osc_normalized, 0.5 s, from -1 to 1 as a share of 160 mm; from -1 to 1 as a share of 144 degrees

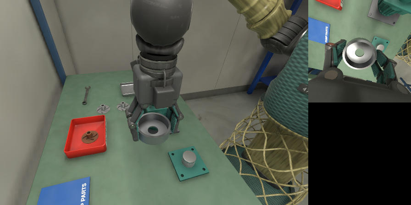R 755 -66 975, 1 0 -100, -99 15 -1, 80. Camera 869 151 1234, -37 -70 -61, -90 43 5

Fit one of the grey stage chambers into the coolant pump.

[-0.358, -0.607, 0.253, 0.000, 0.000, 0.000, -0.25]
